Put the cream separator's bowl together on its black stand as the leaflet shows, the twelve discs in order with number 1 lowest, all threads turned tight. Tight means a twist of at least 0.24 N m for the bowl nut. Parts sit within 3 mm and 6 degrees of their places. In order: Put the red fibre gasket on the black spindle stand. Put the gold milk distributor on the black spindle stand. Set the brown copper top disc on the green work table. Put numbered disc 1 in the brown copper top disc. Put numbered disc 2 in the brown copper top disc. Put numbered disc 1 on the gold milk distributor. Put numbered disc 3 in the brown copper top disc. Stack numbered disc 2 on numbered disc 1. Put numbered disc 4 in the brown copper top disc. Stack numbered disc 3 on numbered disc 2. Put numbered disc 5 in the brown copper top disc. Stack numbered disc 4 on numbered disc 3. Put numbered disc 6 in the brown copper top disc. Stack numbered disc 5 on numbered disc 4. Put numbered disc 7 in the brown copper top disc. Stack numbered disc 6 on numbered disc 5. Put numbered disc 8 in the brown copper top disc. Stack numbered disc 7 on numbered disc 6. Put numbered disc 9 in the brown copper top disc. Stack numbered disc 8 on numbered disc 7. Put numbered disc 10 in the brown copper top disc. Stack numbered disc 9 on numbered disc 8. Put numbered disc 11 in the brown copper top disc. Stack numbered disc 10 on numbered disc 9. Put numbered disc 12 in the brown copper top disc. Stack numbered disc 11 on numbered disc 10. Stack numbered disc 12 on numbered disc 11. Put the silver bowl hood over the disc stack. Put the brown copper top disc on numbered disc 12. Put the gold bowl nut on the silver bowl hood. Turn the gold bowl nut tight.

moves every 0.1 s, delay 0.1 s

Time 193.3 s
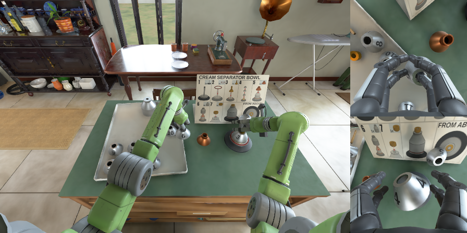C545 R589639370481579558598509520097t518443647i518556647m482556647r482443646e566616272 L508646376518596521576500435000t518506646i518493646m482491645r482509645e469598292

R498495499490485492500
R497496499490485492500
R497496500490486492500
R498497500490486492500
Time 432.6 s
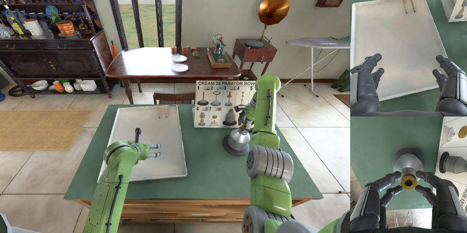C545 R590640368500600500485500599030t519477646i518523646m482523646r482477646e567598298 L466645342509578562599500486116t519566647i518434647m482434647r482566646e448616229

R499498499500446500500e500499502
R499499498500446500500e500497501
R500500498500445500500
R500500498500445500500
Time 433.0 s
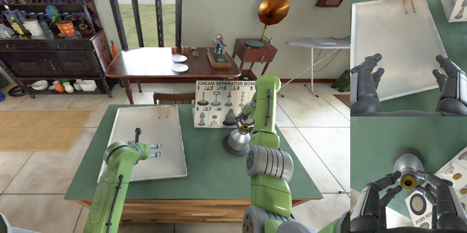C545 R590640368500600500420500560030t519477646i518523646m482523646r482477646e567599297 L466646342509578561599500486116t519566647i518434647m482434647r482566646e448616229

R500499499500445500500
R499498500500445500500
R499499499500446500500
R499499499500446500500
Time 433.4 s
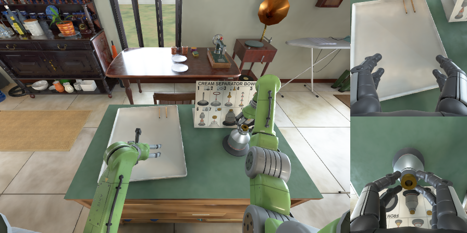C545 R590640368500600500401500486030t519477646i518523646m482523646r482477646e568602299 L466646342509578561599500486116t519566647i518434647m482434647r482566646e448616229

R499499499500445500500
R499499499500445500500
R499499499500446500500
R500499498500446500500
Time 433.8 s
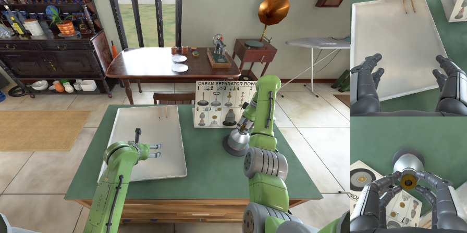C545 R590640368500600500439500421030t519477646i518523646m482523646r482477646e568605300 L466646342509578561599500486116t519566647i518434647m482434647r482566646e448616229

R499499498500445500500
R499499498500447500500
R499499499501460500500
R500499499501475500500
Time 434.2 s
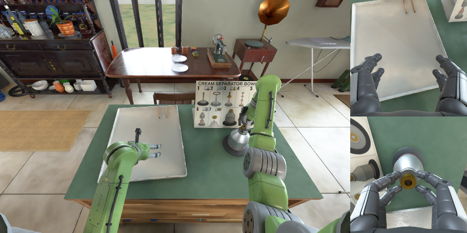C545 R590640368500600500509500400030t519477646i518523646m482523646r482477646e568606300 L466646342509578561599500486116t519566647i518434647m482434647r482566646e448616229

R500499499500489500500
hold
R499499499
R499499499500500500500
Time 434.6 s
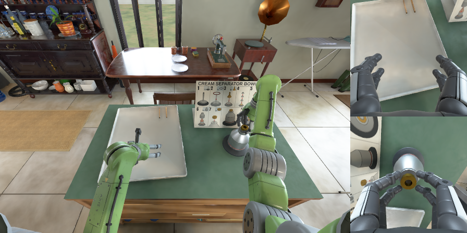C545 R590640368500600500524500403030t519477646i518523646m482523646r482477646e568606300 L466646342509578561599500486116t519566647i518434647m482434647r482566646e448616229

Rt500502500i500498500m500498500r500502500
R499499498500501500500t500504500i500495500m500496500r500505500
R499500498500502500500
R499500499500503500500t500504500i500495500m500496500r500505500e499497499 Le500501501
R500499499500503500500t500504500i500495500m500496500r500505500e499496499
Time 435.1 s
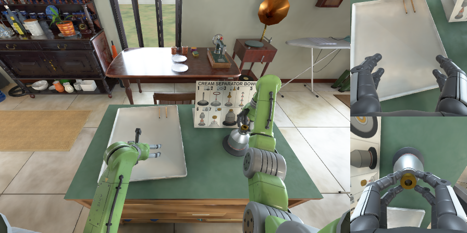C545 R590641368500600500522500403022t519481646i518519646m482520646r482481646e568605300 L466646342509578561599500486116t519566647i518434647m482434647r482566646e448617229

R500499499501504500500t500504500i500495500m500496500r500505500
R499499499500505500500t500499500i500495500m500496500r500505500
R499499499500506500500t500501500i500498500m500499500r500502500
R499499499500511500500t500505498i500493497m500494498r500507497
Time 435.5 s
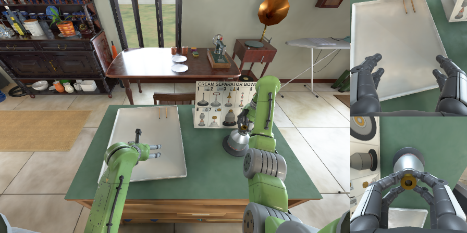C545 R590641368500600500516500401017t519483647i518516647m482516646r482484647e568605300 L466647342509578561599500486116t519566647i518434647m482434647r482566646e448617229

R499500499500528500500t500510496i500486494m500488495r500513494
R499499499500546499500t500511496i500483493m500485494r500516493
R499499498500556499500
R499498498501558500500i500484493m500486494r500516493
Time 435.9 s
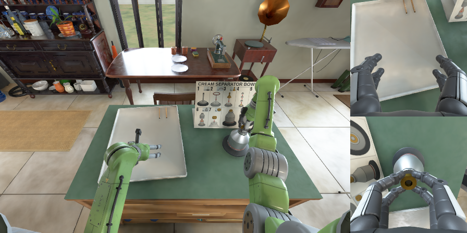C545 R590642368500600500461500408011t519487645i518514646m482513645r482486646e567602298 L466647342509578561599500486116t519566647i518434647m482434647r482566646e448617229

R499498499501558500500m500487495r500516494
R500498499500558500500t499509497i500485494
R500498499500558500500
R500499499500558500500
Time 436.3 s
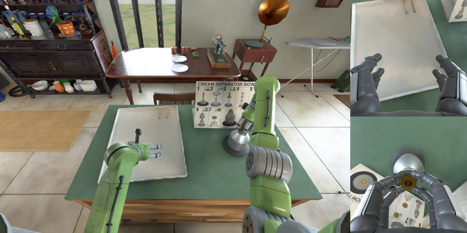C545 R590642368500600500410500457010t519487646i518514646m482513645r482486646e567597297 L466647342509578561599500486116t519566647i518434647m482434647r482566646e448617229

R499499498500558500500
R499499498500558500500
R499499498500558500500e500495500
R499498498500558500500e500500502
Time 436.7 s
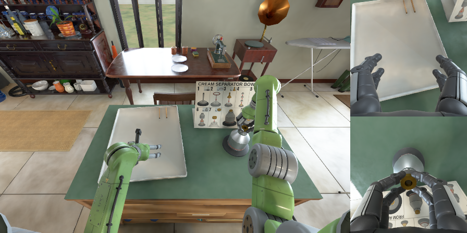C545 R590642368500600500407500537010t519487646i518514646m482513645r482486646e567593296 L466647342509578561599500486116t519566647i518434647m482434647r482566646e448617229

R499499498500558500500
R499499498500558500500e500499501 Le500499501
R499499498500557500500e500501500
R499499498500558500500e500501501
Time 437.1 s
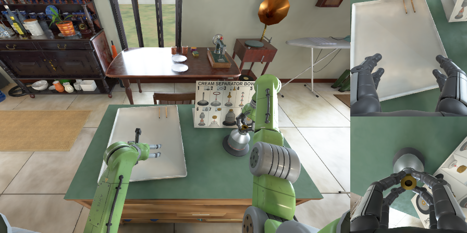C545 R590641368500600500474500597010t519487646i518514646m482513646r482487646e567592296 L466646342509578561599500486116t519566647i518434647m482434647r482566646e448616229

R499499498500558500500e500499501
R499499498500558500500e500501500
R499499499500558500500e500500501
R499499499500558500500e500500500
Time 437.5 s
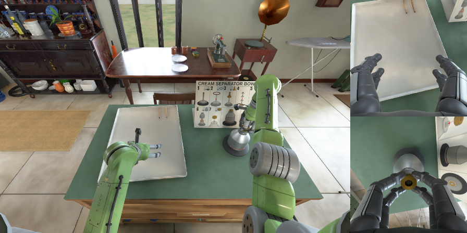C545 R590641368500600500544500590010t519487646i518514646m482513646r482487646e567592296 L466646342509578561599500486116t519566647i518434647m482434647r482566646e448616229

R499499498500558499500e500501500
R499499498500558499500e500501500
R499499499500558500500e500500500
R499499499501558500500e500500500
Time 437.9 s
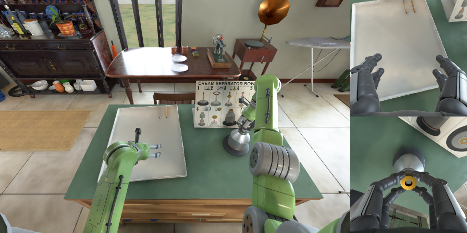C545 R590641368500600500596500529010t519487646i518514646m482513646r482487646e567592296 L466646342509578561599500486116t519566647i518434647m482434647r482566646e448616229

R499499498501558500500e500500500
R499499498500556500500e500499501
R499499499500543500500e500500502
R499499499500526499500
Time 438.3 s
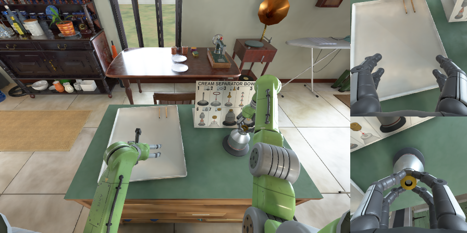C545 R590641368500600500585500447010t519487646i518514646m482513646r482487646e567592296 L466646342509578561599500486116t519566647i518434647m482434647r482566646e448617229

R499498498500512500500
R499498499500504500500
hold
hold
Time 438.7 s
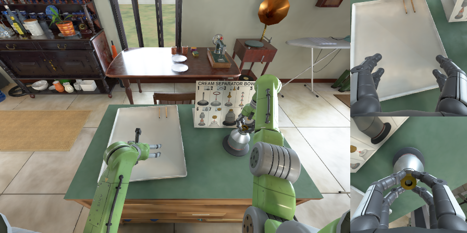C545 R590641368500600500579500438010t519487646i518514646m482513646r482487646e566592296 L466646342509578561599500486116t519566647i518434647m482434647r482566646e448617229

hold
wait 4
R499498498500499500500t499504498i500492497m500493497r500508497
R499498498500497500500t500499500i500499500m500499500r500501500
R499498499500495500500i500501500m500501500r500499500
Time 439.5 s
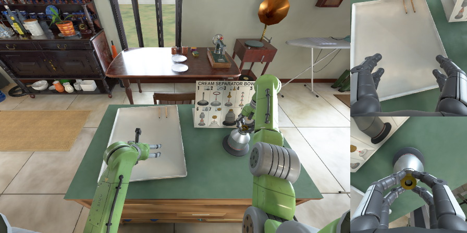C545 R590641368500600500580500440012t519487646i518515647m482514646r482486647e566592296 L466646342509578561599500486116t519566647i518434647m482434647r482566646e448616229

R499498499500491500500t500499500i500501500m500502500r500499500
R499498499500475500500t500498500i500502500m500502500r500499500
R499499499500457500500t500497500m500503500r500498500
R499499499500447500500t499492500i500506499m500507500r500493499
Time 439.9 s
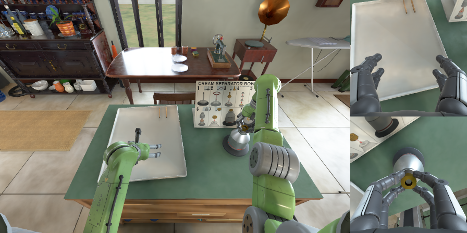C545 R590640369500600500598500480018t520483646i518518647m482517646r482483647e567593296 L466646342509578561599500486116t519566647i518434647m482434647r482566646e448617229

R499500498500445500500t499492500m500508500
R499500498500445500500t499495501m500505501r500495500
R500500499500445500500i500502500
R500499499500445500500
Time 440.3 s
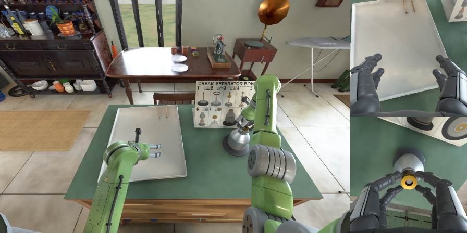C545 R590641368500600500589500546030t518477647i518523646m482524647r482477646e567597297 L466646342509578561599500486116t519566647i518434647m482434647r482566646e448617229

R500499499500445500500m500499500
R499499499500445500500
R499499499500446500500e500502503
R499499499500445500500e500499502
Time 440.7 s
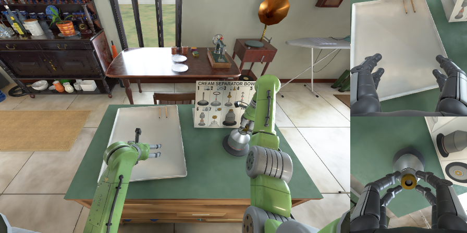C545 R590641368500600500521500598030t518477647i518523646m482523647r482477647e567600298 L466646342509578561599500486116t519566647i518434647m482434647r482566646e448617229

R500499498500445500500e500498502
R500500498500445500500
R499499499500445500500e500499501 Le500501501
R499499499500445500500e500496501 Le500502501
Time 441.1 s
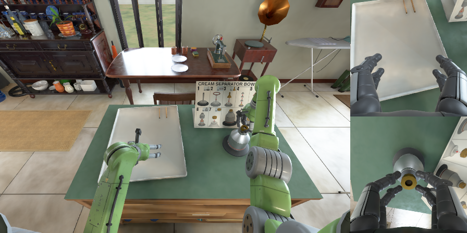C545 R590641368500600500454500589030t518477647i518523646m482523647r482477647e567600298 L466647342509578561599500486116t519566647i518434647m482434647r482566646e448617229

R499499499500446500500
R500499499500446500500
R500499499500445500500
R499499499500445500500
